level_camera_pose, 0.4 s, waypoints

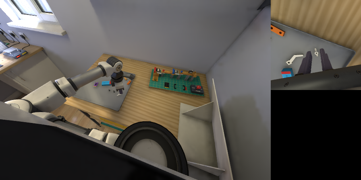R -103 514 368, 1 100 0, 26 0 -96, 23. Base. Head 18 54. Camera 572, 0 81 59, 100 0 0
R474629342501600500526500404023 B500500500 E500500

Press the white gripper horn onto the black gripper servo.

R470633341500600500528500404023
